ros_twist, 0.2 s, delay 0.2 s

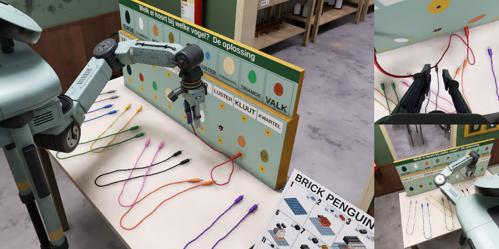R 644 -179 182, 9 -2 -100, -25 -97 0, 26. Base. Camera -58 -990 922, 52 63 -58, 77 -64 0

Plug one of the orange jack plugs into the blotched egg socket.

twist: {linear: {x: -0.119, y: -0.106, z: -0.164}, angular: {x: -0.01, y: -0.04, z: -0.51}}
gripper: {position: 0.026}
cmd_vel: {linear: {x: 0.000, y: 0.000}, angular: {z: 0.00}}
